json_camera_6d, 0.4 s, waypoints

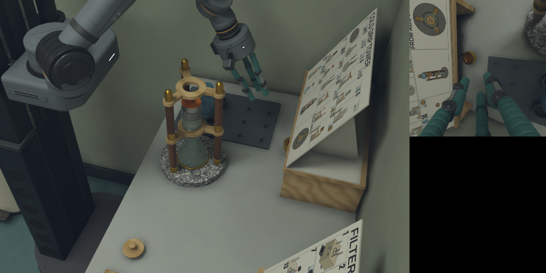R 151 -129 1362, 43 72 55, -81 58 -12, 32. Camera 1852, 0 -70 -72
{"arm": {"position": [0.151, -0.129, 1.362], "rotation": [0.404, 0.394, -0.826, -0.808, 0.577, -0.120], "gripper": 0.032}}

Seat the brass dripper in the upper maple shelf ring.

{"arm": {"position": [0.226, -0.008, 1.438], "rotation": [0.574, 0.195, -0.795, -0.661, 0.683, -0.309], "gripper": 0.032}}
